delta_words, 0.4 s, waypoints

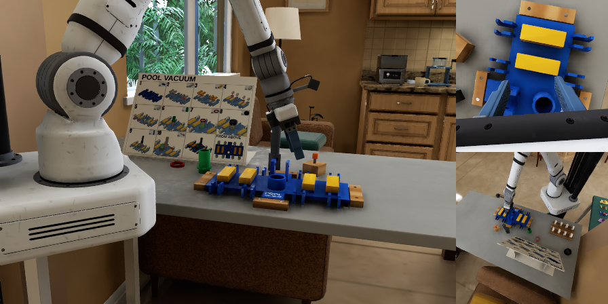R 175 238 981, 35 94 1, 2 0 -100, 65. Base. Camera 1169, 1 24 97, 100 -2 0

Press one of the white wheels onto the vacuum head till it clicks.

R left 146 up 1 away 39 tipnear 2 ccw 24 tipleft 6 close 29 B500500500
